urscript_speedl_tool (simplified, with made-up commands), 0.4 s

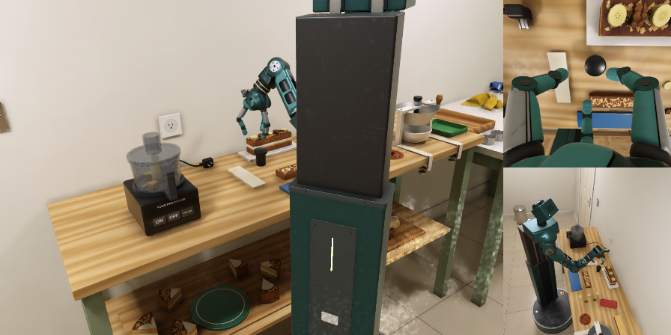R -6 476 1383, -6 100 6, 100 6 3, 68, tips 0 -42 152, 37 21 153, -37 21 152. Base. Camera 619, -2 41 91, 100 5 0

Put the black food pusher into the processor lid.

speedl(in_tool([0.034, 0.022, 0.075, -0.13, -0.13, 0.07]), a=5)
rq_move(137)
set_thumb([0.000, 0.000, 0.000])
set_index([0.000, 0.000, 0.000])
set_middle([0.000, 0.000, 0.000])
set_base([0.000, 0.000, 0.000])
